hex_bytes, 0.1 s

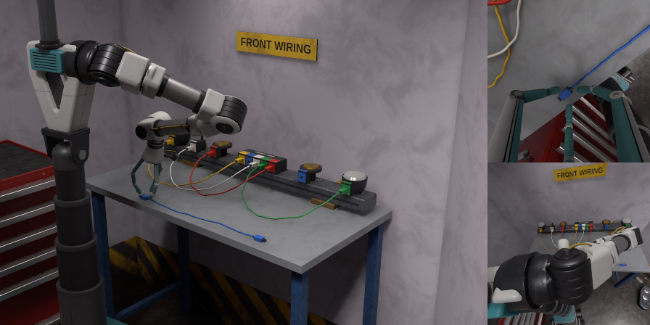R -366 852 2159, -22 96 18, -48 5 -88, 39, tips 0 -26 200, 23 13 199, -22 13 199. Base. Camera 885, 0 32 95, 100 0 0

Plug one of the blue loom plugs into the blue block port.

80480483A800800800C6E800800800800800800800800800800800800
